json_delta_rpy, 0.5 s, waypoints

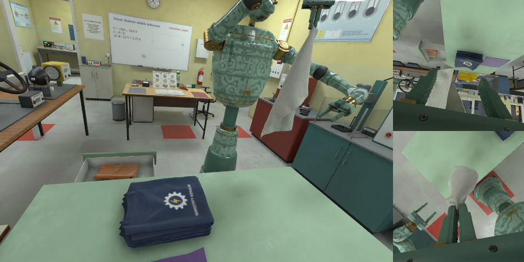R 406 74 1621, 17 0 -99, -50 -86 -9, 5. L 442 350 1214, -1 -77 -64, 100 -6 6, 67. Base. Camera 1132 -633 1459, -86 29 -41, 26 96 13

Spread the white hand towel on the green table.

{"right": {"position": {"x": -0.1, "y": 0.0, "z": 0.2}, "rotation": {"roll": -0.2, "pitch": -0.2, "yaw": 0.0}, "grip": 0.07}, "left": {"position": {"x": 0.5, "y": -0.6, "z": 0.6}}, "base": {"forward": -0.1, "left": 0.5, "turn_left": 0.0}}
